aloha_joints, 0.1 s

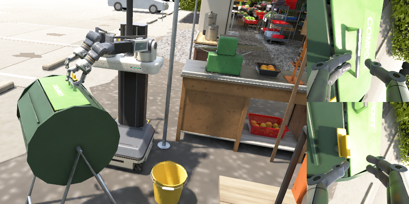R joints -13 103 73 -30 -75 54, 651 -153 1089, 54 -37 -76, 56 -52 65, 34, tips 0 -26 145, 12 25 146, -12 25 147. L joints -10 97 221 28 -61 139, 798 -69 1068, 50 -51 -70, 49 -50 71, 27, tips 0 23 146, 12 -21 147, -12 -21 147. Torso joints 653. Camera 1960 660 1570, -89 -18 -42, -23 97 6
[-0.181, 1.693, 0.221, 0.492, -1.060, 2.426, 0.21, 0.000, 0.023, 0.146, 0.012, -0.021, 0.147, -0.012, -0.021, 0.147, -0.227, 1.801, 0.073, -0.525, -1.311, 0.948, 0.27, 0.000, -0.026, 0.145, 0.012, 0.025, 0.146, -0.012, 0.025, 0.147, 0.653]

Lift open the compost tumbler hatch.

[-0.184, 1.687, 0.223, 0.491, -1.053, 2.426, 0.22, 0.000, 0.023, 0.146, 0.012, -0.022, 0.147, -0.012, -0.022, 0.147, -0.258, 1.752, 0.040, -0.667, -1.184, 1.036, 0.27, 0.000, -0.026, 0.145, 0.012, 0.026, 0.146, -0.012, 0.025, 0.146, 0.653]
